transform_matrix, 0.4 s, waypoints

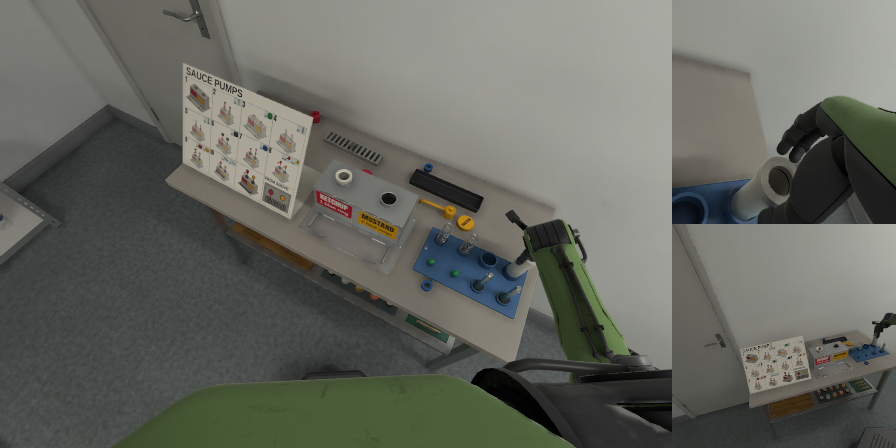R 430 -508 128, 0 0 -100, 37 -93 0, 57, tips 15 11 125, 23 83 126, 6 83 126, -10 40 66. Base. Camera 116 -3 865, 50 -2 -87, -4 -100 0
matrix: 0.930 0.368 0.001 0.430 0.368 -0.930 0.000 -0.508 0.001 0.001 -1.000 0.128; gripper: 0.057; thumb: 0.015 0.011 0.125; index: 0.023 0.083 0.126; middle: 0.006 0.083 0.126; ring: -0.010 0.040 0.066
base: 0.000 0.000 0.000

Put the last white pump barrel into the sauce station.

matrix: 0.930 0.367 0.001 0.430 0.367 -0.930 0.000 -0.507 0.001 0.001 -1.000 0.129; gripper: 0.049; thumb: 0.015 0.016 0.125; index: 0.023 0.079 0.126; middle: 0.006 0.078 0.126
